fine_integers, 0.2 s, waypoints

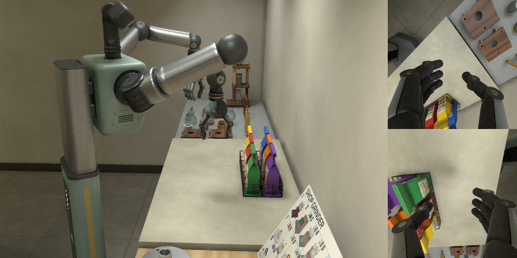R 417 -160 263, 0 0 -100, -86 51 0, 79, tips 0 -49 145, 23 48 147, 0 48 147, -23 48 147. L 601 400 275, 0 0 -100, 96 27 0, 38, tips 0 29 145, 23 -27 146, 0 -27 147, -23 -27 147. Base. Camera -353 -1529 821, 42 85 -32, 90 -44 -1
41682,-16009,26258,15545,-27299,-23,7924,0,-4944,14473,2303,4787,14682,0,4750,14650,-2303,4750,14650,60075,39995,27464,-19012,-24984,-12,3800,0,2895,14478,2303,-2700,14644,0,-2675,14663,-2303,-2685,14650,0,0,0

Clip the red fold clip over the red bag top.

done
